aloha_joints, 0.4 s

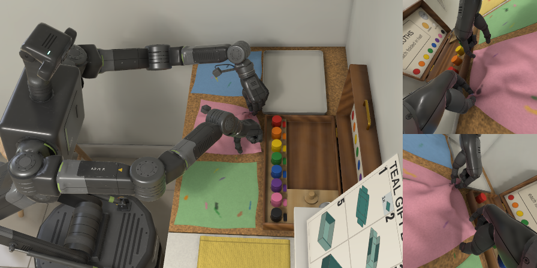R joints 96 1 -94 58 -108 49 -164, 650 101 26, 8 -8 -99, 71 71 0, 39, tips 14 10 125, 15 83 125, 6 44 74, -10 40 66, -22 39 59. L joints 70 33 -37 60 76 -76 -46, 659 263 15, 1 -1 -100, -57 82 -1, 0, tips 16 -39 123, 16 -58 125, 7 -44 65, -10 -42 57, -22 -41 52. Torso joints 172. Base. Camera 714 -1015 1433, -12 63 -77, 99 10 -8
[1.221, 0.579, -0.654, 1.040, 1.334, -1.332, -0.796, 0.00, 0.016, -0.039, 0.123, 0.016, -0.058, 0.125, 0.007, -0.044, 0.065, -0.010, -0.042, 0.057, -0.022, -0.041, 0.052, 1.672, 0.025, -1.639, 1.017, -1.883, 0.864, -2.854, 0.40, 0.014, 0.010, 0.125, 0.015, 0.083, 0.125, 0.006, 0.044, 0.074, -0.010, 0.040, 0.066, -0.022, 0.039, 0.059, 0.172, 0.000, 0.000, 0.000]

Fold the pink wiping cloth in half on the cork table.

[1.219, 0.579, -0.655, 1.037, 1.332, -1.332, -0.798, 0.00, 0.016, -0.041, 0.122, 0.017, -0.054, 0.123, 0.007, -0.044, 0.065, -0.011, -0.042, 0.058, -0.021, -0.041, 0.052, 1.672, 0.001, -1.643, 0.991, -1.892, 0.867, -2.833, 0.40, 0.015, 0.010, 0.124, 0.015, 0.083, 0.125, 0.006, 0.044, 0.074, -0.010, 0.040, 0.066, -0.021, 0.039, 0.060, 0.172, 0.000, 0.000, 0.000]
